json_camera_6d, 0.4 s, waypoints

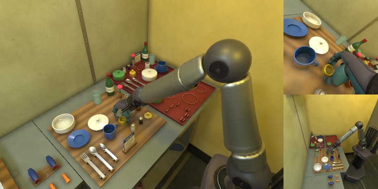R -93 118 878, 0 74 67, -75 -44 49, 47, tips 16 16 124, 23 77 125, 6 77 125, -10 41 66, -22 39 59. Base. Camera 707, 1 -74 -67
{"arm": {"position": [-0.093, 0.118, 0.878], "rotation": [-0.660, 0.501, -0.559, -0.751, -0.444, 0.489], "gripper": 0.047, "thumb": [0.016, 0.016, 0.124], "index": [0.023, 0.077, 0.125], "middle": [0.006, 0.077, 0.125], "ring": [-0.010, 0.041, 0.066], "little": [-0.022, 0.039, 0.059]}, "base": [0.000, 0.000, 0.000]}

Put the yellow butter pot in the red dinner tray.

{"arm": {"position": [-0.093, 0.122, 0.881], "rotation": [-0.660, 0.501, -0.559, -0.751, -0.444, 0.489], "gripper": 0.034, "thumb": [0.015, 0.022, 0.124], "index": [0.023, 0.070, 0.125], "middle": [0.006, 0.071, 0.125], "ring": [-0.010, 0.041, 0.066], "little": [-0.022, 0.039, 0.060]}, "base": [0.000, 0.000, 0.000]}
